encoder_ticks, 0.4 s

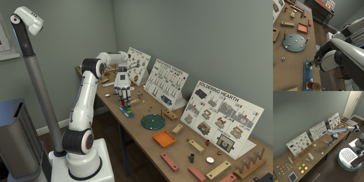R joints -56 37 70 -63 137 111, 404 409 137, 1 0 -100, -29 -96 -1, 4, tips 19 54 175, 33 81 177, 8 78 177, -14 61 80, -31 59 72. Torso joints 457. Base. Camera 153 -734 827, 24 85 -48, 95 -30 -7
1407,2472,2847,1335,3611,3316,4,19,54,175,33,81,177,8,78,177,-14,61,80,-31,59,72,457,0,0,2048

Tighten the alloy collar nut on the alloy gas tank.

1361,2409,2955,1320,3441,3224,6,19,53,175,34,83,177,9,78,176,-15,61,79,-30,59,73,457,0,0,2048
